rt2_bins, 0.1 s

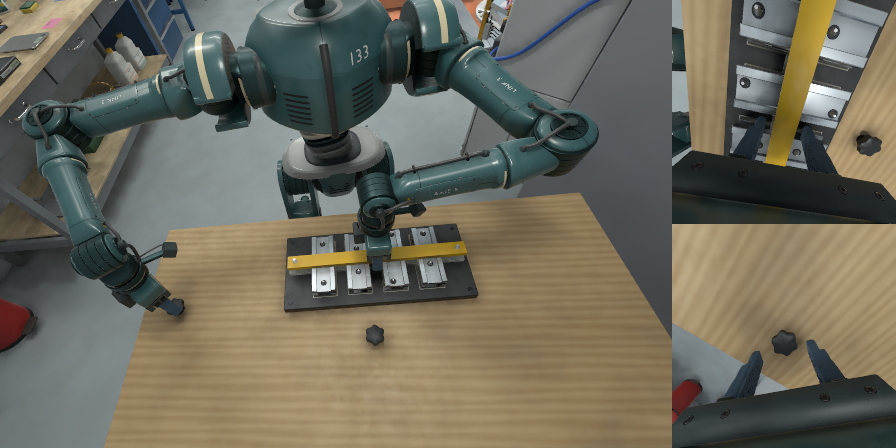R 360 -433 960, 0 0 -100, 73 69 0, 61. L 344 44 969, 0 0 -100, 99 -10 0, 50. Base. Camera 679 -38 1601, -57 1 -82, 15 98 -9

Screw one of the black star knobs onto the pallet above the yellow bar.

0 128 128 128 128 128 128 113 131 127 134 128 128 131 140 128 128 128
